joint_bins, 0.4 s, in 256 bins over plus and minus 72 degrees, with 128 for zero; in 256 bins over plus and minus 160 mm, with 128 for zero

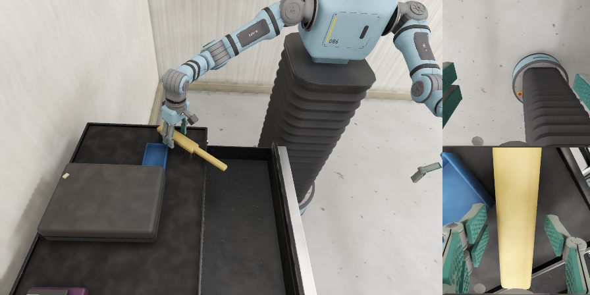R joints 28 59 63 48 -100 103, 349 -590 1010, 2 -6 -100, -80 60 -5, 65. L joints 67 0 46 0 -113 0, 551 211 1075, 0 0 -100, 0 -100 0, 120. Torso joints 459. Camera 986 -474 1714, -64 5 -76, 0 100 6

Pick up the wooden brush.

140 98 139 71 109 134 139 128 128 129 128 128 128 255 128
